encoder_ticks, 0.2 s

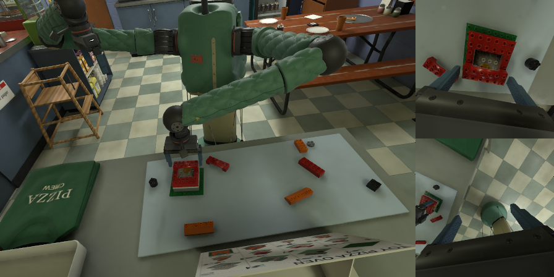R joints 115 64 -84 121 -65 109 -87, 577 -324 385, 0 0 -100, -52 -85 0, 110. L joints 106 30 -110 103 101 -74 81, 754 33 87, 0 -1 -100, 19 -98 1, 105. Torso joints 575. Base. Camera 1290 278 715, -72 -20 -66, -20 98 -8
3362,2782,1097,3421,1309,3283,1053,110,3251,2385,793,3223,3195,1204,2965,105,575,0,0,2048

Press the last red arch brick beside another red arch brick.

3361,2782,1097,3422,1308,3282,1053,110,3269,2388,812,3221,3217,1173,2903,105,576,0,0,2048
